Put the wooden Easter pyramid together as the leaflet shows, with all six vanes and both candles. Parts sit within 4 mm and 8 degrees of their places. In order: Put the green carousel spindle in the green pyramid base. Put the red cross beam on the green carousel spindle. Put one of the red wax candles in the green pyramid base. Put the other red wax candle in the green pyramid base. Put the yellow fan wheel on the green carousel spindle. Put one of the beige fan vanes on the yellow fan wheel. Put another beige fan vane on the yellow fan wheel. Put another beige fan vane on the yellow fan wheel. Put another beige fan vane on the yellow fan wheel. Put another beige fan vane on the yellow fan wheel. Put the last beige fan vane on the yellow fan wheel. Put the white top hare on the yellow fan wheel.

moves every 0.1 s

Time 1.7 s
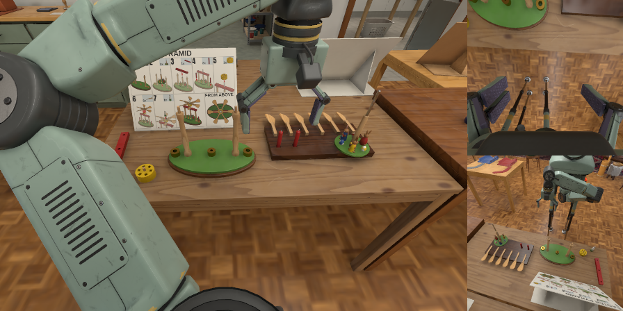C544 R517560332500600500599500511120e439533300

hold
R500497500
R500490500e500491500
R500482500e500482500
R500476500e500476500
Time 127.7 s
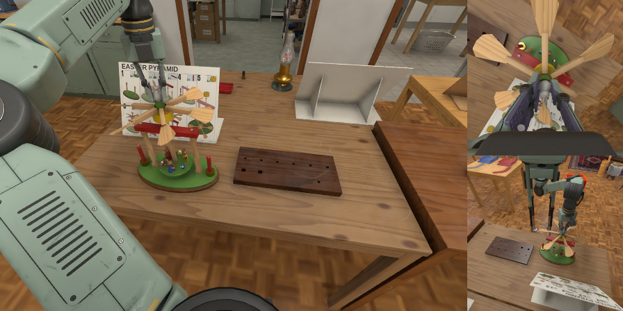C544 R444569378500600500406500467019e431536293

R500506501
R500506500
R500506500
R500505500
R500504500
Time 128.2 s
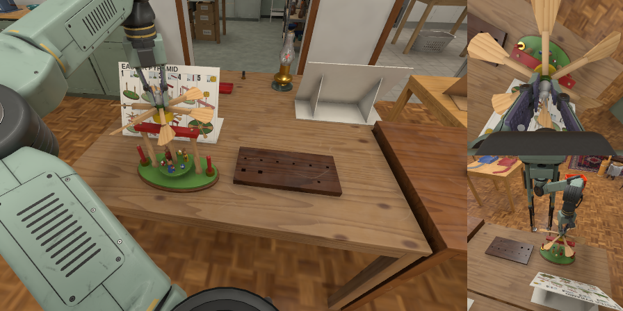C544 R444572378500600500406500467019e430538293

hold
hold
hold
R500500500500500500515
hold
hold
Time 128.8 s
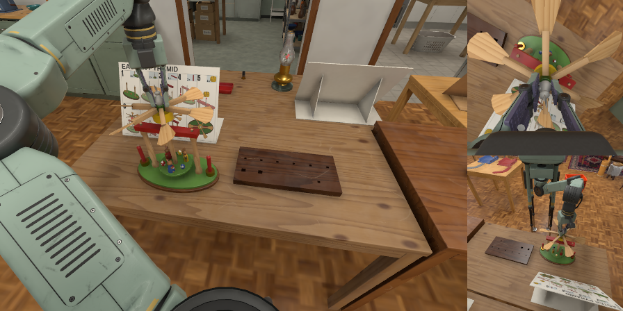C544 R444573378500600500406500467024e430538293

hold
hold
hold
R501499496
R503497491
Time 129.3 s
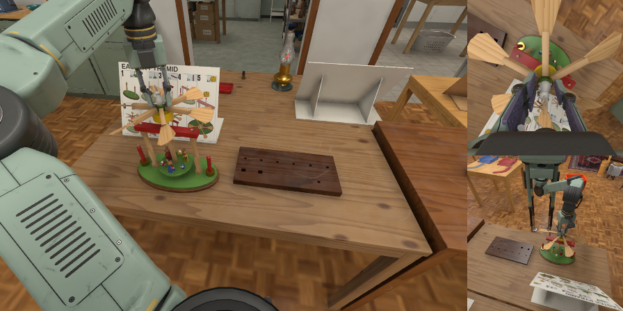C544 R444573378500600500406500467034e429538292

R505494484
R507491478
R511490476
R517490479
R529490480
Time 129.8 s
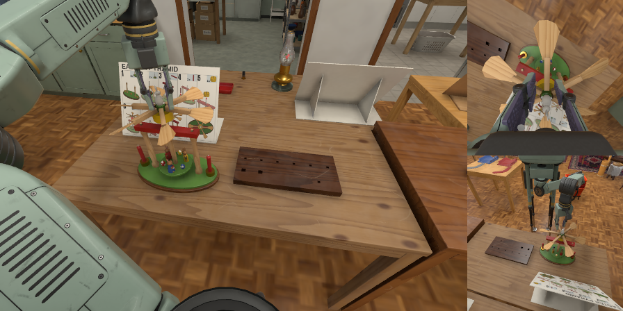C544 R450568367499600501406500467034e426534284

R543491478e500497497
R550493471e497504499
R549498463e495501492
R541500456e494496484
R530499454
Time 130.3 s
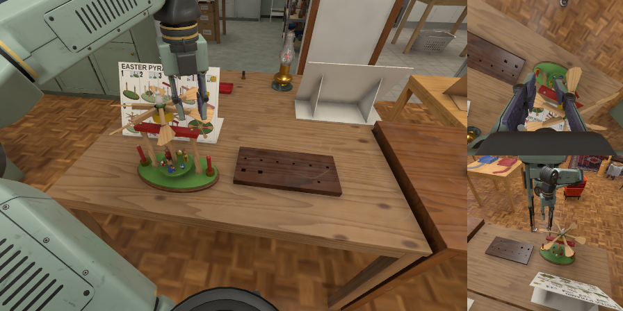C544 R473566351499600501406499467034e425532279

R520498459
R511498473
R505499485
R502500494
hold
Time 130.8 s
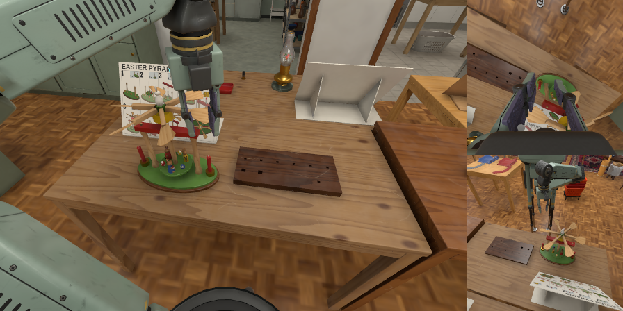C544 R479565338499600500406500467034e423531272

R500500500
hold
hold
hold
hold
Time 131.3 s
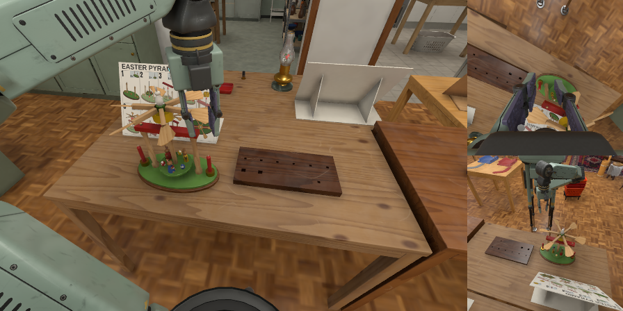C544 R479565338500600500406500467034e423531272

hold
hold
hold
hold
hold
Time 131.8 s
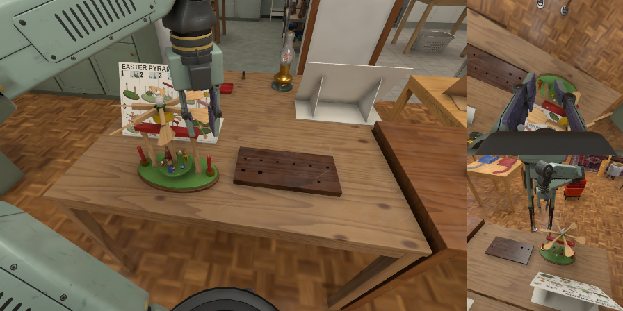C544 R479565338500600500406500467034e423531272

done
